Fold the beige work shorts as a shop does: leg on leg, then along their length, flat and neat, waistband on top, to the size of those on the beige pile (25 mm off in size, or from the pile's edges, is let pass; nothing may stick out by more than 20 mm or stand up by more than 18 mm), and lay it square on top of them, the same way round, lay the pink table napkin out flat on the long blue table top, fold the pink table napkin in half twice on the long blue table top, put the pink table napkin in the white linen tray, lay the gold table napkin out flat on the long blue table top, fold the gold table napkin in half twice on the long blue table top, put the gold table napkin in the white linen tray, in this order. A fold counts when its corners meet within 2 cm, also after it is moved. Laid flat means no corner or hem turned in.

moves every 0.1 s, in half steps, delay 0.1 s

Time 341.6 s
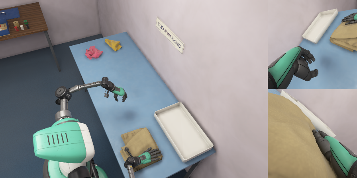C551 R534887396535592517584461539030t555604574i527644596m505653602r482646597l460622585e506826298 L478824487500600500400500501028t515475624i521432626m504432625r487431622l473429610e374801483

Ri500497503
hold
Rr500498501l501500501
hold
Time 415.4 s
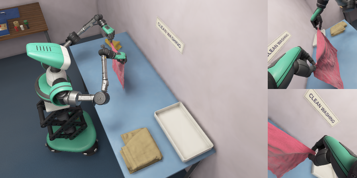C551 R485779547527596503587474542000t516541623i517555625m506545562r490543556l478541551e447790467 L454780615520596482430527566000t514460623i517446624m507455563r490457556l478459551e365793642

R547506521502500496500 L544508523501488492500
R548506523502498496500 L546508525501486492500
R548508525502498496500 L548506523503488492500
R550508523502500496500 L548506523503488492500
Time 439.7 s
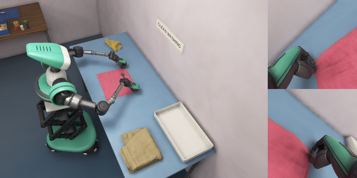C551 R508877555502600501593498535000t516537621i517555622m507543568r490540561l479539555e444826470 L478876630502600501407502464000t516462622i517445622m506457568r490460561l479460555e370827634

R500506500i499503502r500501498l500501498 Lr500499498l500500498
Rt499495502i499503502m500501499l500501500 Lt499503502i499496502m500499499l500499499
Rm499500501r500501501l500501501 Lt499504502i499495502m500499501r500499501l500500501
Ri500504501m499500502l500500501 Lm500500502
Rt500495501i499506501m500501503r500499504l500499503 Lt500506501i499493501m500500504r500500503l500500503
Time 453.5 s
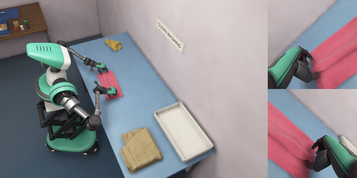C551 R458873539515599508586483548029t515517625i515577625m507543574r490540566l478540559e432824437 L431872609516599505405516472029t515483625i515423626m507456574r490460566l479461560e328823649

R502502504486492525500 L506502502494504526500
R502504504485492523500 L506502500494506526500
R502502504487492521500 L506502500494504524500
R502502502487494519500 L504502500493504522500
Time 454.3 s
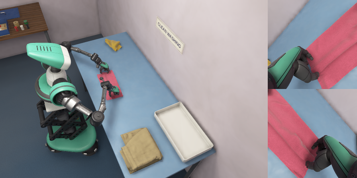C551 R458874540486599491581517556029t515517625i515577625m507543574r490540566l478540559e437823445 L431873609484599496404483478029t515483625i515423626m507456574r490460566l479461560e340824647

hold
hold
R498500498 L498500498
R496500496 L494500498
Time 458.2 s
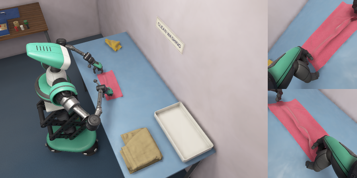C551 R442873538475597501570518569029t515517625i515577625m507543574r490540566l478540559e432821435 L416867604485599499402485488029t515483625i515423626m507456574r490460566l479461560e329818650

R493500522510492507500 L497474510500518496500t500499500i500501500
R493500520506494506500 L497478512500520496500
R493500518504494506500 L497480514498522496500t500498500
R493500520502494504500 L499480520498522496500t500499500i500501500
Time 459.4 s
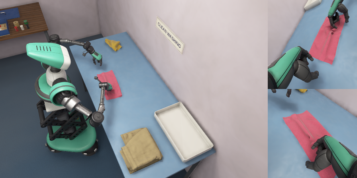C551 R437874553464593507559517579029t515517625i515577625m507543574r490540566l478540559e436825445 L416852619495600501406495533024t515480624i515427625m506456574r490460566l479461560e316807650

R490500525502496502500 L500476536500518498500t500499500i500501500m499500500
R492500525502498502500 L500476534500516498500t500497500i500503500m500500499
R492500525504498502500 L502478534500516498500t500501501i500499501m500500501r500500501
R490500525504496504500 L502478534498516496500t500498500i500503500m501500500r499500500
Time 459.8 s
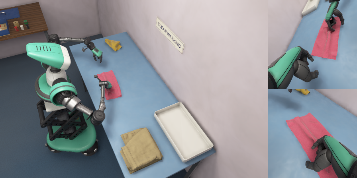C551 R435874559463593507557517580029t515517625i515577625m507543574r490540566l478540559e437828450 L417847626497600501410497544020t515478624i515429625m506456573r490460565l478461559e315806650

R490500525 L500478534498516496500t500501500i500501500m500500501r500500501
R491498523502498502500 L500480532500514498500i500500499
R493498520502498502500 L500482526500512498500t500501500i500499500
R495500514 L501486520500510498500
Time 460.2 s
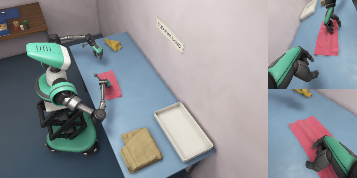C551 R433874564461592508555516582029t515517625i515577625m507543574r490540566l478540559e438829454 L417843633500600501416499554020t515478624i515430625m506457574r490460566l478461559e316806650

R497500510 L499490514500506500500
L501494508
L500498502
hold
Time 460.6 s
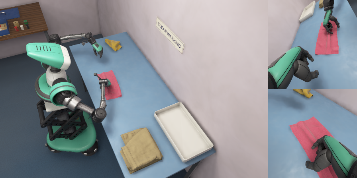C551 R432874566460591508555516582029t515517625i515577625m507543574r490540566l478540559e439830456 L417841636500600500418500557021t515478624i515429626m506456574r490460566l478461559e317806651

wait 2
R500496500 L504500498500496500500
R500490500500500498500t500502500i500499500 L508500497500492500500
R500484498500502496500t500501500 L516500493500486500500
R500480498498504496500t500502500i500498500 L519500491500480500500
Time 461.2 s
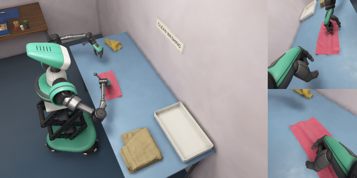C551 R432873566461591509555516582029t515517625i515577625m507543574r490540566l478540559e439830456 L418842635500600500417500555021t515478624i515429626m506456574r490460566l478461559e317806651

R502476496498506496500t500505499i500496499 L523504488500476498500
R504474494498506496500t500502500i500498500 L527506486500474498500
R505476492498506494500t500503500i500497500 L527508486500472500500
R507478490498506494500t500507499i501493499m500500498r500500498l501500498 L527510486500470500500
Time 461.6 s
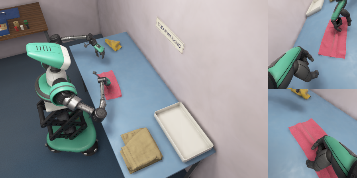C551 R433868565464593509558515580023t515521624i515574625m507543574r490540566l478540559e440828456 L423842633500600500408500540021t515478624i515429626m506456574r490460566l478461559e319807651

R507482488498506494500t500501500i500499500m499500500r499500500l501499500 L527512486500470500500
R507486488498506494500t500505499i500495499m500500499r500500499l501500499 L527512484500472498500
R509490487498508494500t500498501i500502501m500500501r500500501l500500501 L527512484500472498500e524506500
R511492485495510492500t500502500i500498500 L525516484500472500500e526506500
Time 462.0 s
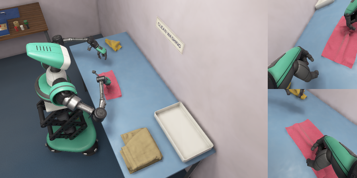C551 R434865563468595509562514577018t515524624i515570625m506543573r490540565l479539559e440826455 L429845630500600500402500520021t515478624i515429626m506456574r490460566l478461559e324809651

R517496483495516490500t500497501i500502501 L523516484500474500500e524508500
R525500480493520488500t500498500e504488494 L523518484500478498500
R535500476493524486500 L521520485502478498500
R542498473493524486500 L521522485502478498500
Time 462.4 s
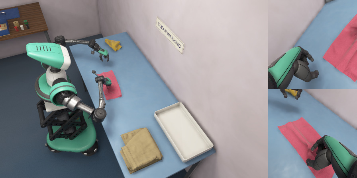C551 R438864559476597508571512569019t515523624i515571626m506543574r490540566l479539559e440825453 L434848627500600500400500501021t515478624i515429626m506456574r490460566l478461559e329811651

R546500473493520486500 L519524485500480500500
R550500473493518488500 L517524487500482500500
R550500475493518488500 L515524487500484500500
R550498475495518490500 L513524489500486498500
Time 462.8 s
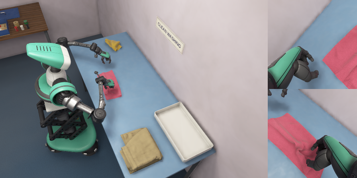C551 R448864553486599507582508557020t515522624i515571626m506543574r490540566l479539559e440823451 L438853624501600500401501487021t515478624i515429626m506456574r490460566l478461559e334815650

R550498475495516490500 L513522489500486498500
R550500473495514490500 L513522489502486498500
R550500473495514490500 L513522489502486500500
R550500475495514490500 L511522489500486500500
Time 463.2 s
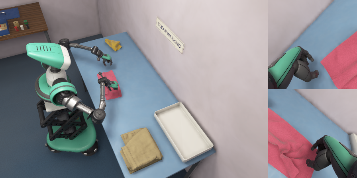C551 R459864548494600504588503546020t515522624i515571626m506543574r490540566l479539559e439822448 L441858622502600501403502476021t515478624i515429626m506456574r490460566l478461559e338818649

R547498477495514492500 L511520491500488500500
R541498481496512494500 L509518491500490500500
R529500484498508494500e502490496 L506512494500492500500
R519500489498504496500 L504508496
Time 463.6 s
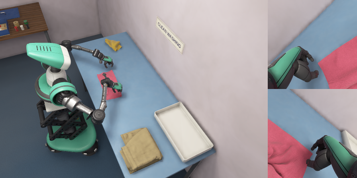C551 R469864543499600501593500538020t515522624i515571626m506543574r490540566l479539559e439821447 L444863620501600501405502468021t515478624i515429626m506456574r490460566l478461559e342821648

R510498493500502498500 L502504498
R504498500
hold
hold
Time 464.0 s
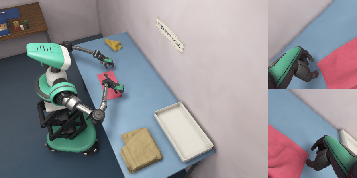C551 R472864541501600501593498536020t515522624i515571626m506543574r490540566l479539559e439820447 L444864619501600501406502466021t515478624i515429626m506456574r490460566l478461559e343822648

hold
R494498498500496500500 L496498498500504500500
R490496497500490500500 L490498495500508500500
R486496493500484500500 L483496491500514500500
R481496491500480500500t500501500i500499500 L481494487500520500500
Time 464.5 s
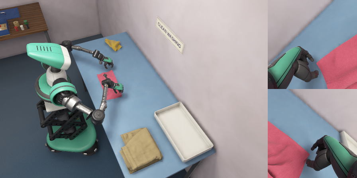C551 R471864541501600501592498540020t515522624i515571626m506543574r490540566l479539559e439819446 L443864618501600501405502470021t515478624i515429626m506456574r490460566l478461559e342821648

R477494491500474500500 L477492485500524500500
R475494490500470500500i500498500 L475492486500528500500
R473494490500468500500i500499500 L473494486500528500500e468480508
R475494490500470500500i500499500 L475494486500530500500
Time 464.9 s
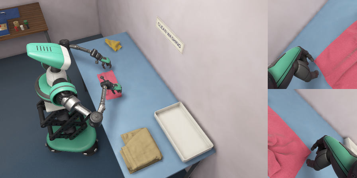C551 R467863539501600501584498555019t515523624i515571626m506543574r490540566l479539559e436818440 L439863616502600501401502485021t515478624i515429626m506456574r490460566l478461559e337819649

R477494489500470500500 L475494486500530500500
R477496491500468500500 L477496485498528500500
R477498491500468500500t500501500 L477498487498528500500
R477498491500470500500t499500500i500499500 L477498487500530500500
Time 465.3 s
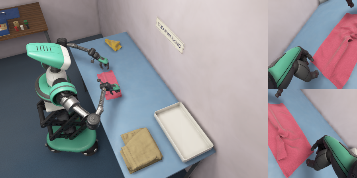C551 R461862537502600501567498574019t515523624i516570626m506543574r490540566l479539559e433815434 L433861612502600500400502508021t515478624i515429626m506456574r490460566l478461559e331816650

R479498491500470500500t500501500 L479498487500530500500
R480498493500468500500 L481498487500528500500
R482498493500468502500t500501500 L481498489500528500500
R484498493500470502500i499499500 L483498489500530500500
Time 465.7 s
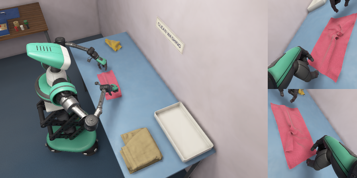C551 R457861536501600501548498587018t515524624i516569626m506543574r490540566l479539559e430813430 L429861610502600500404502530021t515478624i515429626m506456574r490460566l478461559e327814651

R484498495500470500500t500501500 L485498491500530500500
R484500495500468500500t501500500 L486498493500528502500
R486500495500468500500t500501500 L486500493500528502500
R486500497500470500500 L487500491498530500500
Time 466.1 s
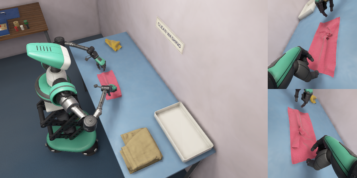C551 R453861534501600502528498596017t515524624i515569626m506543574r490540566l479539559e428812428 L425861608502600500413502549021t515478624i515429626m506456574r490460566l478461559e326814651

R484502497500470500500 L485502491498530500500
R482504497500470500500 L483504489500530500500
R480506495500472500500 L483510489500532500500
R482510495500472500500 L483512489500532500500
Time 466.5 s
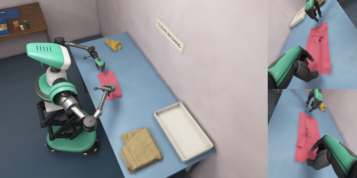C551 R451862534501600502509498600016t515525624i515569626m506543574r490540566l479539559e428812428 L423861606502600499424502565021t515478624i515429626m506456574r490460566l478461559e326814651

R484514497500472502500e504500506 L485516491500530500500
R484516499500472502500 L487518491500530502500
R484520501500472500500 L489522491500532502500
R486522501498472500500 L492524493500530500500
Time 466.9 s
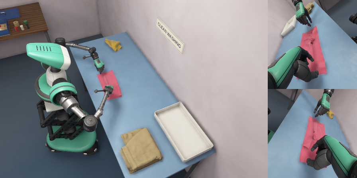C551 R446865533500600502486498599016t515525624i515569626m506543574r490540566l479539559e429812429 L419865604501600498443502582021t515478624i515429626m506456574r490460566l478461559e327816650

R490522501498474500500 L494522496500528500500
R494518500500478500500 L496520496500524500500
R496514500500484500500 L498516498500518500500
R496510502500488500500 L498512498500512500500e512500499
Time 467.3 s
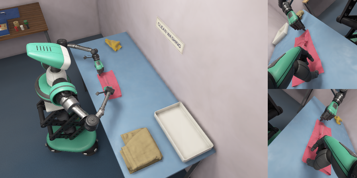C551 R445869533500600501468499595016t515525624i515569626m506543574r490540566l479539559e430815431 L418870603501600498460502592021t515478624i515429626m506456574r490460566l478461559e330819650

L498506500500506500500
hold
hold
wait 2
R500502500 L500502500
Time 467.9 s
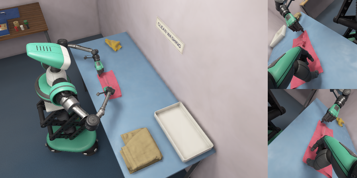C551 R444870534500600501465499594016t515525624i515569626m506543574r490540566l479539559e431816432 L418871603501600498464502593021t515478624i515429626m506456574r490460566l478461559e332819650

R500504500 L500504498
R500508500 L500506496502502502500
R498510500 L498506496
R498512500 L498508496
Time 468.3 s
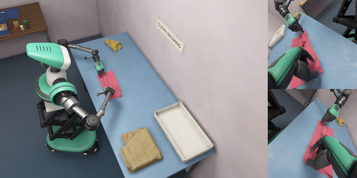C551 R444872534500600501465499594016t515525624i515569626m506543574r490540566l479539559e431816432 L418872602501600499464501593021t515478624i515429626m506456574r490460566l478461559e332819650

R498512500500498500500 L498510494
R498512500 L498510494
R498510502 L498508496
R498508502 L498506496
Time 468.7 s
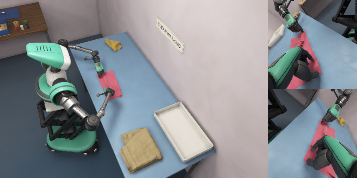C551 R444874534500600501464499593016t515525624i515569626m506543574r490540566l479539559e431817433 L417874601501600499464501593021t515478624i515429626m506456574r490460566l478461559e332820649

R498506500 L500504498
L500502498
hold
hold
hold
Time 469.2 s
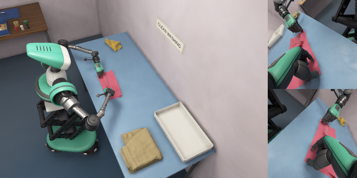C551 R444875534500600501464499593016t515525624i515569626m506543574r490540566l479539559e431818433 L417875601501600499465501593021t515478624i515429626m506456574r490460566l478461559e332820649

R500500500 L500500500
R500502500 L500504500
R500504500 L500506500
R500506500 L500506500
R500506500
R500506500500500502500 L498506500i499499500
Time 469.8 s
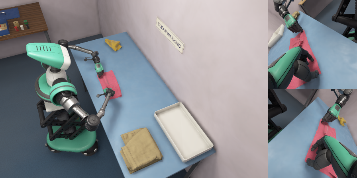C551 R444876534500600501464499593016t515525624i515569626m506543574r490540566l479539559e431818433 L417876601501600499464501593020t515478624i516429625m506456574r490460566l478461559e332820649

hold
R500504500 Lt500499501
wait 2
L500506500
hold
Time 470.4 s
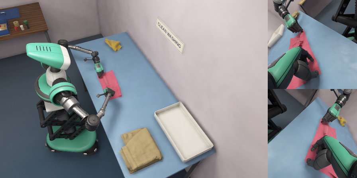C551 R444876534499600501464499593016t515525624i515569626m506543574r490540566l479539559e431818433 L417876601501600500464501593020t515478625i515428625m506456574r490460566l478461559e332820649

hold
Rt500501500i500496499 Lt500498500i500502500
R500504502t500506499i501492498m500500499r500500499l500500499 L502506498t500498499
R498504504t501512498i502487497m500500497r500500497l500500497 L502504496t500497499
Rt502518495i503484495l501500497 L502504496t501490498i501507498m500500499r500500498
R498502504t502515496i502486496m500500497r500500497 L502504496t502483496i502515496m500500497r500500497l501499498
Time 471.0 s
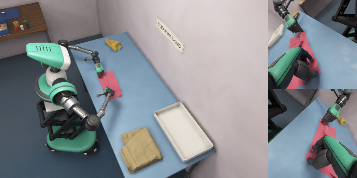C551 R443876534499600501464499593004t515532623i516558623m507543572r490540564l478539557e431818434 L418876601501600499465501593017t515476624i515431625m506457574r490460566l478461559e333820649

R498502504i501492498m500500497r500500497l501501498 Lt502476493i503522493
Rt499490503i498511504m500500504r500500503l500500503 L500504496t503473489i504526489m500500497r500500497l501499497
R498502502t499491504r500501504 L500502496t502481493i503517493m500500497r500500497
R498504502t499493503i499507503r500500504 L502502496t501484494i502515494m500500497r500500497l500500498
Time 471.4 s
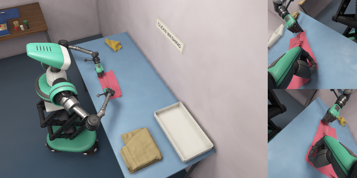C551 R443877535499600501464498593000t516539621i517553623m507543570r490540562l479540556e431818434 L418876600501600499465501593000t517459620i518446621m506456571r490460563l479460557e333821649

R498506502t500500501i500499500m500500499r500501500l500500501 L502504496t500486494i500514494m500500497r500500497l500500498
R500506502t500506498i501491497m500500497r500500497l500500497 L502506496t500484493i500517493m500500497l500500498
R500506502500500500500t500509498i501489497 L502508496t501486494i501515494m500500497r500499497l500499498
R498504504t501512496i502489496m500500497r500500497l501500497 L502506498m500500497l500499498
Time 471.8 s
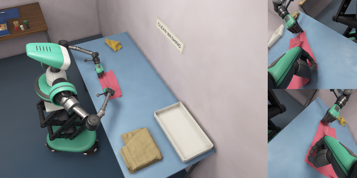C551 R443876535499600501464498593000t516537623i516555624m507543573r490541565l479539559e432819434 L418877599501600499464501593000t516458621i517445622m506456567r490460560l479460554e333821649

R498504504t501511496i502490496m500500497r500500497l501501498 L500506498t502486495i503513495m500500497r500499498l500499498
R498504504t501513495i502488495m500500497l501501498 L500506498t502482493i503516493m500499498r500499498l500499498
R498504504m500500497r500500497l500500498 L500506496i503517493m500499498
R498504504t502518492i503483491m500500497l500500498 L502506496t502476489i503523489m500499499r499499499
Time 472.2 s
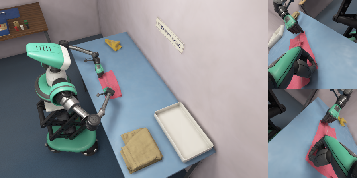C551 R443877536499600501464498593000t515541622i517551623m507543569r490540561l479540555e432819435 L418876598501600499464501593000t516459622i517446623m506456564r490458557l478458551e334821649

R498504504m500500497r500501497l500500498 Li504523488r499499499
R498504504t504524488i505477487m500500497l500501498 L500506498t502473486i503525486
R498504504t504526487i504476486m500500497 L500506498t503472486i504526486
R500504504m500501498r499501498l500501499
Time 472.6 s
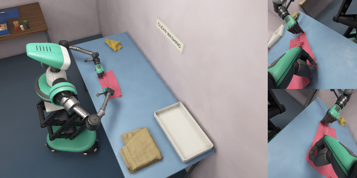C551 R442877537499600501464498593000t515542622i518550623m507543565r491541558l479540552e432819435 L419876598501600499464501593000t516459622i517446623m506455563r490458556l478458551e334822649

Ri505475486l500501499 Lr500499500
Rt505526487m500501499r499501499 L500506500i505526486
Rt505526486i505474485r500502499 Lt504472486
Rt505527486 L500506500500500502500
Li505527485
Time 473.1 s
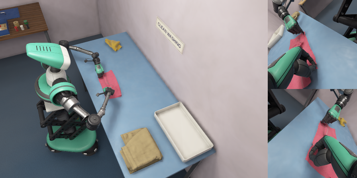C551 R442877537499600502464498593000t514542622i517550623m507545563r490543556l478542551e432819435 L419876597501600499464501593000t515457622i517447624m506455563r490457556l478458551e334822649

hold
hold
Lt505472485
hold
hold
hold
L500504502
hold
hold
hold
Li505526485
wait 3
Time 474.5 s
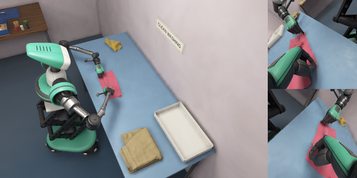C551 R442877537499600502464498593000t514543622i517550623m507545563r490543556l478542551e432819435 L419876597500600499465501593000t513457622i517448623m506455563r490457556l478458551e335822649

hold
hold
Lt507471485
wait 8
R500500500
hold
R500498500500498500500
R500494500
R500488500500498498500
R498486500498496498500t505526488
R498488502t504519492i503481490m500500502r500499502l500499501
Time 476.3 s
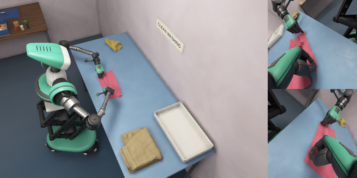C551 R442875537500600501463499593000t514543622i517551623m507545563r490543556l478542551e432819435 L419876597500600499465501593000t512458622i517448623m506455563r490457556l478458551e335822649

R498488502t502504499i500496498m500500504r500498505l501499503
R498490502500498500500t502487502i498513502m500498508r500496507l501497506
R498492504t501492502i498508502m499499509r500498507l501498507
R498494504t501488502i499511502
